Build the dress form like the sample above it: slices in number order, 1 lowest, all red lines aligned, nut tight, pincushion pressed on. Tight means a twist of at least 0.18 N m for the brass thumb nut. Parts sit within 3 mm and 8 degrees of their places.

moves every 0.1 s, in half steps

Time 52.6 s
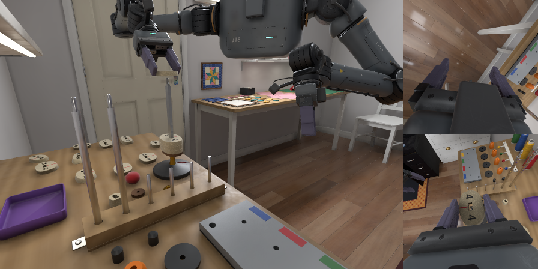C518 R483505393542567438417500444055e422458503 L580549392502593464449471419094e663521426

R501504496
R500512500
R501520501
R500528500e500504500
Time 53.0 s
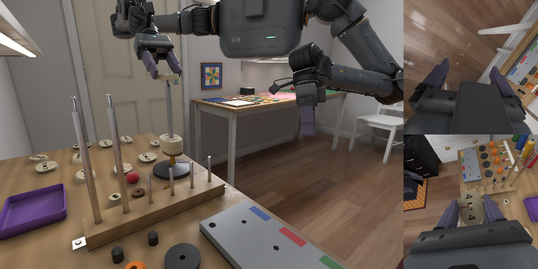C518 R484508392542567438417500445055e422460503 L580549392502593465449471419094e663521426

R500532500e500508503
R500536500e500514503
R500544500e500516503
R500562500e501522499
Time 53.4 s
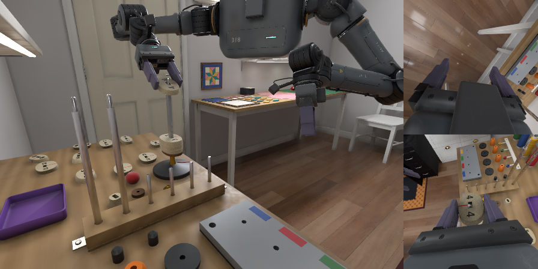C518 R484515392542566438417500444056e422462503 L580549392502593465449471419094e663521426

R499582501500502500500e503526497
R500590497
R499590499
R499582499
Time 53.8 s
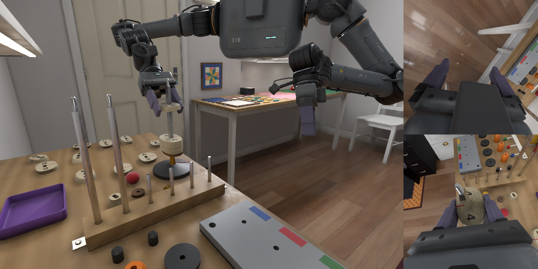C518 R484534392542566437417500445056e423469501 L580549392502593465449471419094e663521426

R500570500
R500552500
R500538500
R500524500
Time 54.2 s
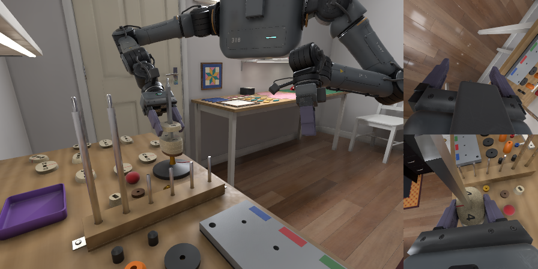C518 R484546392542566437417500445055e424474500 L580549392502593465449471419094e663521426

R500512500500500500510
hold
hold
hold
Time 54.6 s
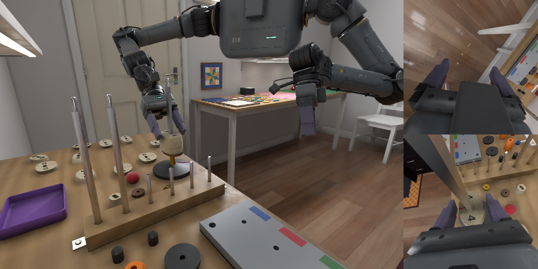C518 R484548392542566437417500445065e424475500 L580549392502593465449471419094e663521426

hold
hold
R479494530
R455488560
R435494560
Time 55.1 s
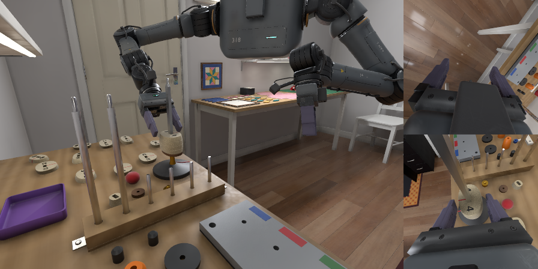C518 R479546399542566437417500445065e423472507 L581549391502593464449471419094e663521426

R425504539501498501500
R418516504500494500500
R412526473500494500500
R412532461500494500500
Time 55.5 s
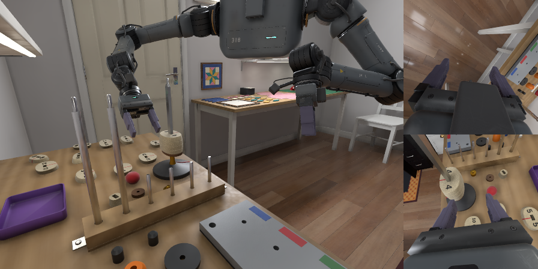C518 R461550401543566439418500442065e423471512 L580549392502593465449471419094e663521426

R411532460500494500500e502506455
R409532461500496500500e504506448
R409530458499496501500
R409530461501496501500
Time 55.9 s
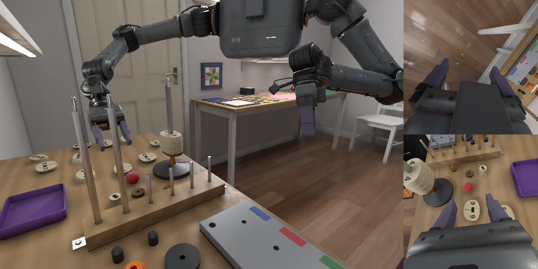C518 R441557392546566440421500439065e424473500 L580549392502593464449471419094e663521426

R411528463501498501500
R418524467
R432520475501500501500
R460510489
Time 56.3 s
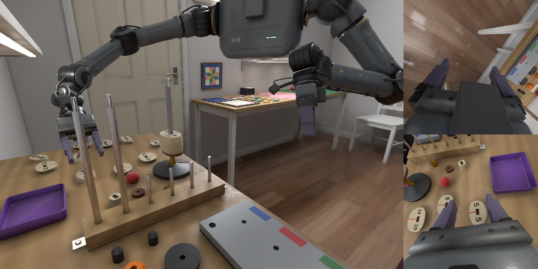C518 R424562385547566442422501438065e428476485 L580549392502593464449471419094e663521426

R487502496
R497502500
hold
hold
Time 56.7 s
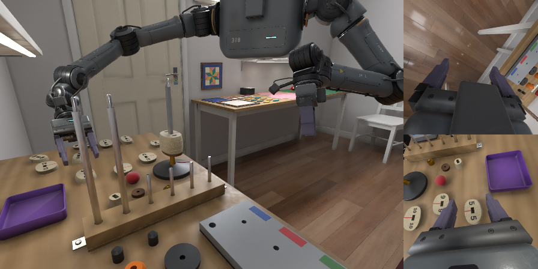C518 R422562385547567442422500438065e428477483 L580549392502593465449471419094e663521426

R500528500
R499554501500502500500
R503556503
R501542501499502501495
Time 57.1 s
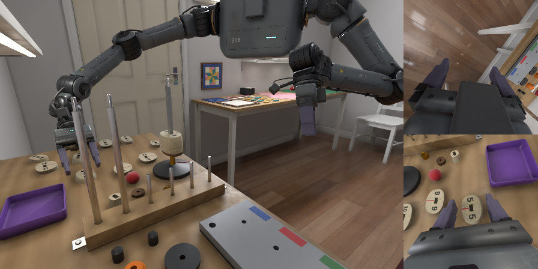C518 R422571385546567442421501438065e431482480 L580549392502593465449471419094e663521426

R499526499
R499514499
hold
R500504500501502501495
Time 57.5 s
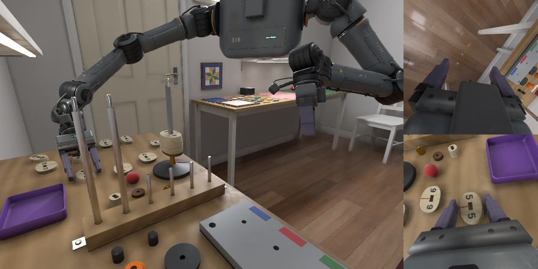C518 R422574385546566441421500439061e432484479 L580549392502593465449471419094e663521426

hold
R500504500500500500495
hold
R501504501501500501495
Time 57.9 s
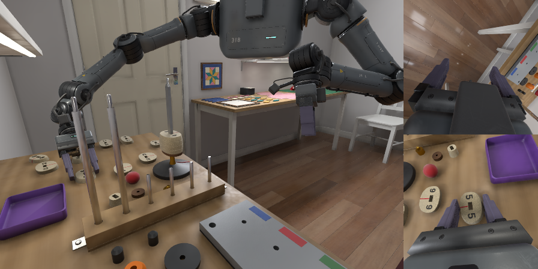C518 R422574385546567441421500439053e432484479 L580549392502593465449471419094e663521426

hold
hold
hold
R504464501500500500495
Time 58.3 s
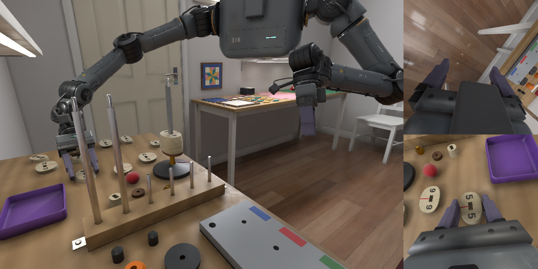C518 R422574385546567442421500439052e432484479 L580549392502593464449471419094e663521426

R510424504
R526406511500502500500
R548412519500502500500
R565418525500502500500
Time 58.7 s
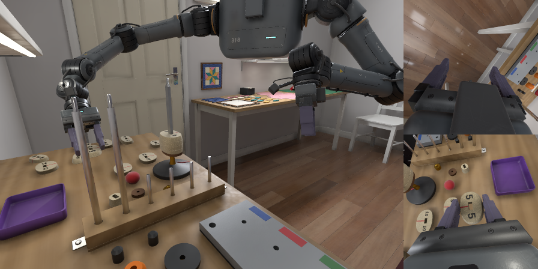C518 R428557387544567441420500440052e425473492 L580549392502593465449471419094e663521426

R572420526
R572422526500502497500
R571422525
R572424526500502500500
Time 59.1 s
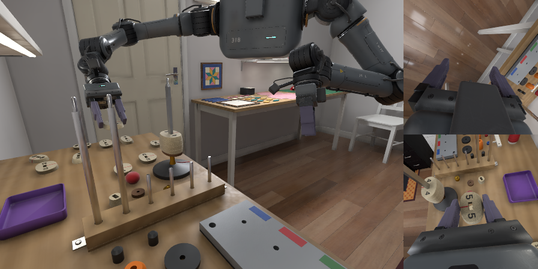C518 R443539393543567440419500442052e422466507 L580549392502593465449471419094e663521426

R572424526500502500500
R572424526
R572422526501502499500
R571422528
